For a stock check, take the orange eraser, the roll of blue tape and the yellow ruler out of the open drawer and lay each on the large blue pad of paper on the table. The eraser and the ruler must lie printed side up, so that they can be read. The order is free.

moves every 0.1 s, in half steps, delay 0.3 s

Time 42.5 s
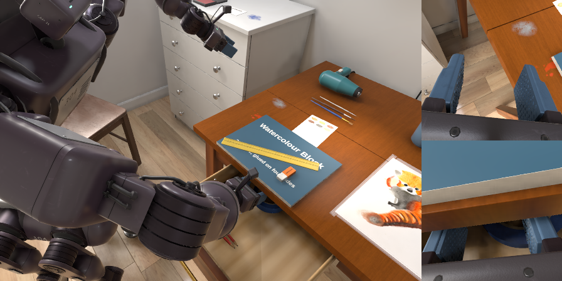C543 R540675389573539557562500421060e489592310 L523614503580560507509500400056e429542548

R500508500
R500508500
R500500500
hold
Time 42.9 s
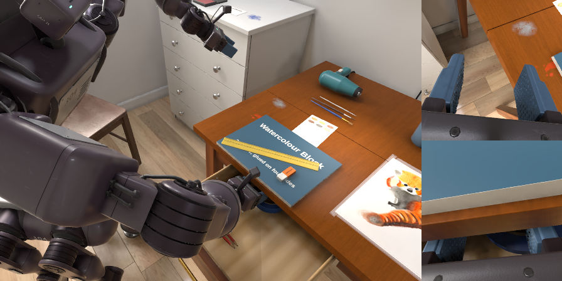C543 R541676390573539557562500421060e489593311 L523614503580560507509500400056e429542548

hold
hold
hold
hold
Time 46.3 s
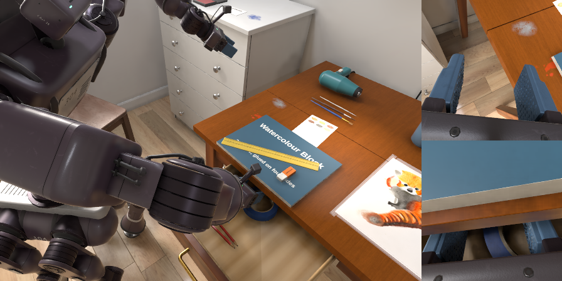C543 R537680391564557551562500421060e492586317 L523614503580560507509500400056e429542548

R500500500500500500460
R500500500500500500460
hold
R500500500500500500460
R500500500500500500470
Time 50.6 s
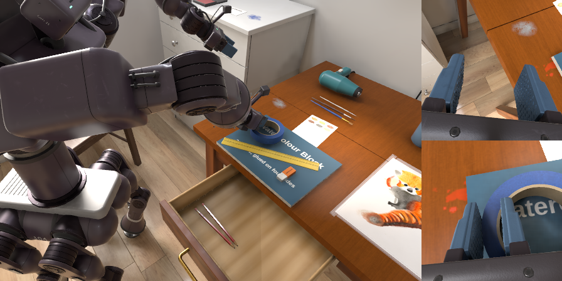C543 R546649443564558551562500421021e496564360 L523614503580560507509500400056e429542548

R502500500
R504504502
R504506502
R502508502
R502508500
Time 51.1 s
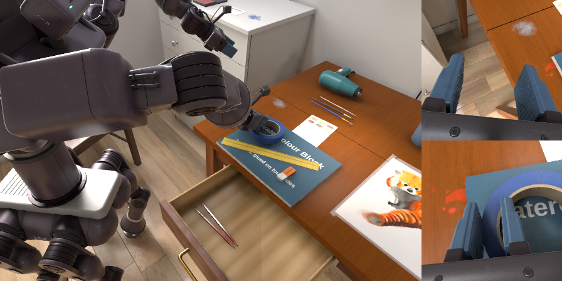C543 R547649443564557551562500421021e496564360 L523614503580560507509500400056e429542548

R500510500
R500510500
R500500500
hold
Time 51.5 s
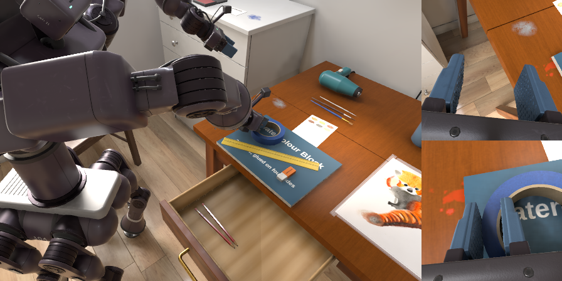C543 R547651443564557551562500421021e496566360 L523614503580560507509500400056e429542548

hold
hold
hold
hold
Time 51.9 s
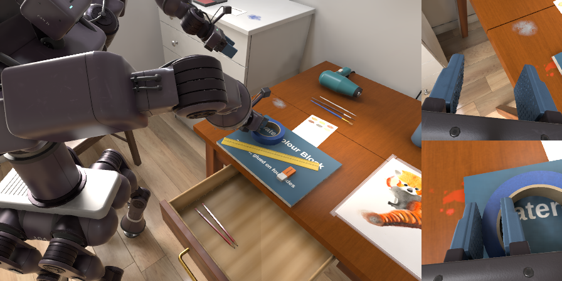C543 R547651443564557551562500421021e496566360 L523615503580560507509500400056e430542548

R500500500500500500539
hold
hold
hold
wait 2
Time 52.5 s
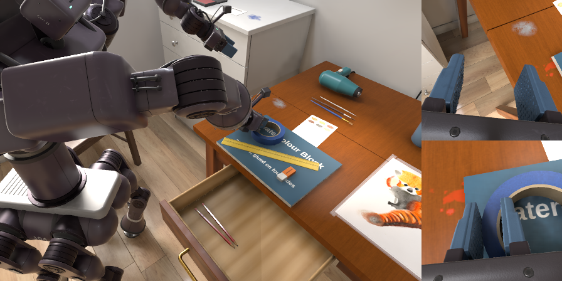C543 R547651443564557551562501421028e496566360 L523614503580560507509500400056e429542548

hold
hold
hold
hold
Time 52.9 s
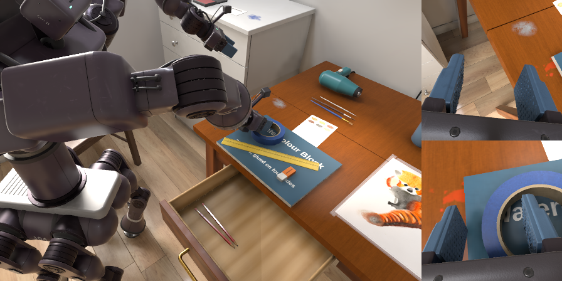C543 R547651443564557551562500421060e496566360 L523614503580560507509500400056e429542548

R496492496
R493484490
R485474475500502500500
R476466461498504500500
R469458440498506500500
R464454424500508502500
R461456412500508502500
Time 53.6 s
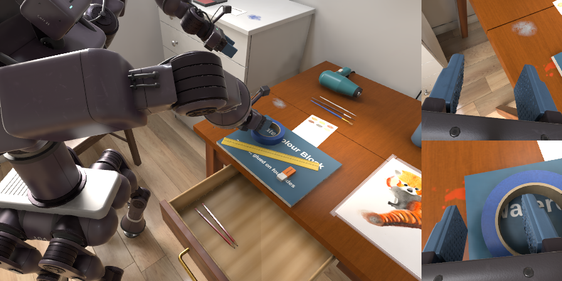C543 R545647440565557550561500421060e496560355 L523614503580560507509500400056e429542548

R459456406500506502500
R459456406498506502500
R459456404498506502500e474448420
R459456406500506500500e468448420
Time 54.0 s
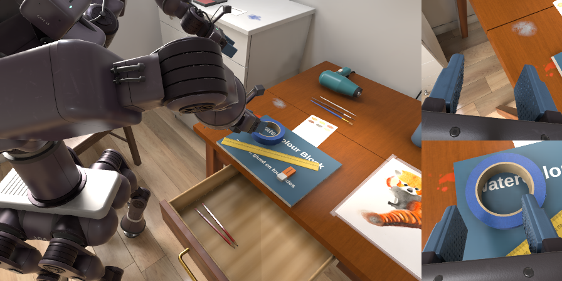C543 R537637424567558546557500418060e494548340 L523614503580560507509500400056e429542548

R457458404500506500500e463452416
R459456404500508502500e457468404
R457456404498508502500e450482389
R459456404498506502500e440494381
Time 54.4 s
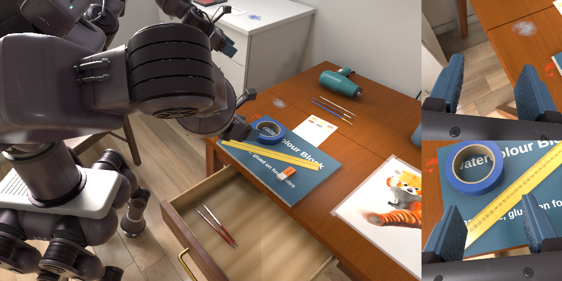C543 R528628404568559543553500415060e487537322 L523615503580560507509500400056e429542548

R459456406500506502500e430502380
R463462416500506500500e430504392
R468468428500504500500e433506412
R479478449498504502500e448512431
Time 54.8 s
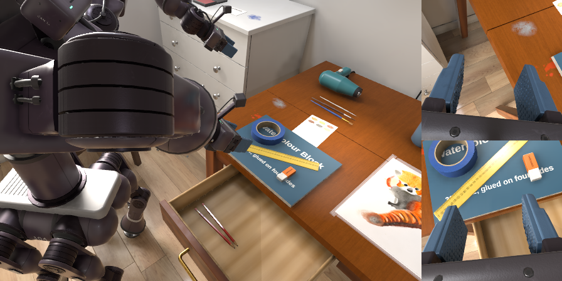C543 R519619384570560539549500413060e475535298 L523614503580560507509500400056e429542548

R488484465e462508456
R495494482500502500500e481504479
hold
hold
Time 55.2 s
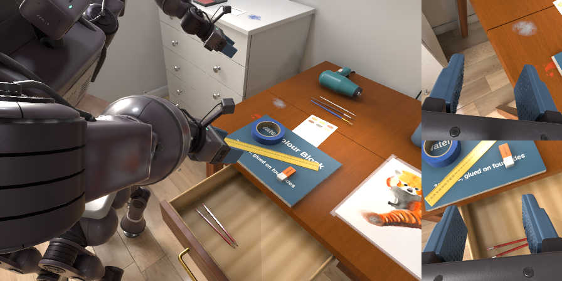C543 R513613370571560537546500411060e464536283 L523615503580560507509500400056e429542548

hold
R500498500
hold
hold
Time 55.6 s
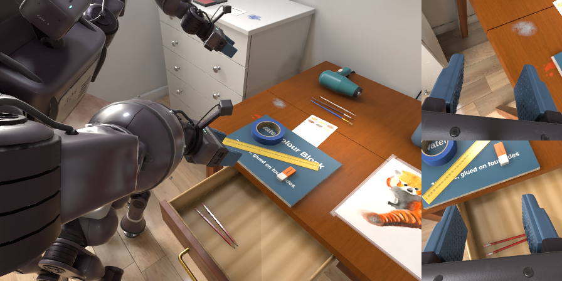C543 R513613369571560537546500411060e463537282 L523615503580560507509500400056e430542548

R500502500
hold
hold
hold
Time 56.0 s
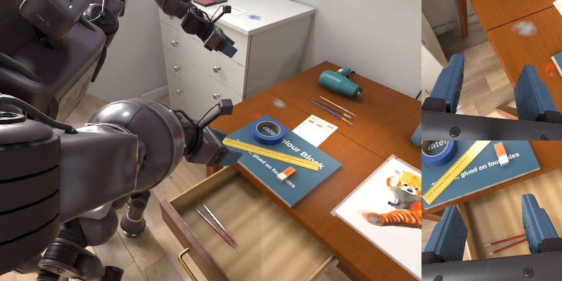C543 R513612369571560537546500411060e463536282 L523614503580560507509500400056e429542548

hold
hold
hold
hold
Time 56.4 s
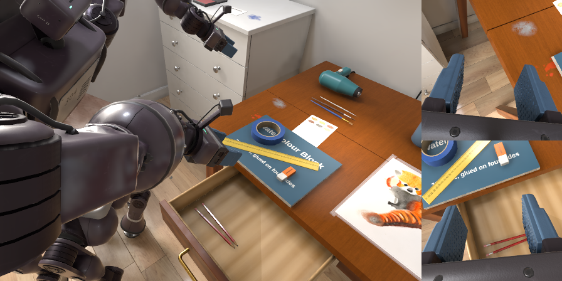C543 R513612369571560537546500411060e463536282 L523614503580560507509500400056e429542548

hold
hold
hold
hold
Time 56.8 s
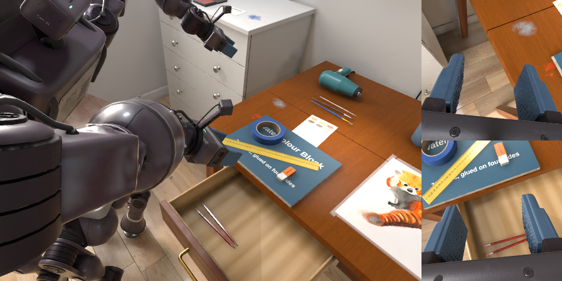C543 R513612369571560537546500411060e463536282 L523614503580560507509500400056e429542548

done
